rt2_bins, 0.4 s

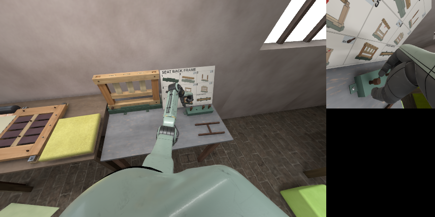R 450 -625 125, -34 -6 -94, 12 -99 2, 19, tips 19 30 149, 20 84 151, 8 53 89, -13 49 80. Base. Head -40 50. Camera 89 -50 833, 49 -41 -77, -64 -77 0

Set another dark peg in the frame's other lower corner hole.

0 109 102 125 131 143 147 212 128 128 128 128 128 128 128 128 128 128 128 128 128 128 128 128 128
